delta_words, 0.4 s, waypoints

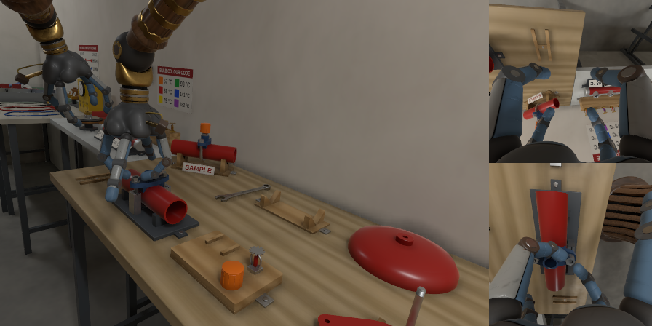R -234 259 659, 0 100 -1, -100 0 -4, 23, tips 0 -21 163, 146 0 158, 0 21 163, -144 0 159. L -482 152 925, 18 91 38, -98 19 0, 110, tips 0 65 179, 64 0 179, 0 -65 179, -65 0 178. Base. Camera 1238, 3 29 96, 100 -9 0

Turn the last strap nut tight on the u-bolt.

R left 1 down 1 near 1 tipaway 0 close 12t500506500i500500500m500494500r498500498 L right 0 open 1t500500500i500500500m500500500r500500500 B500500500
